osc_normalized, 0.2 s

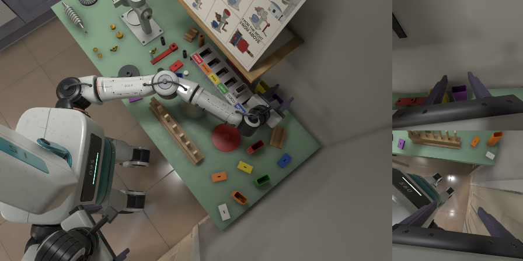R 250 -170 328, 0 0 -100, 64 -77 0, 128. L 788 336 132, 60 65 -47, 73 -68 0, 63. Camera 474 -51 1063, -1 23 -97, 100 6 0

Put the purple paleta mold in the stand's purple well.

[0.000, 0.000, 0.000, 0.000, 0.000, 0.000, -1.00, 0.001, -0.001, -0.004, 0.000, 0.000, 0.000, 0.01]
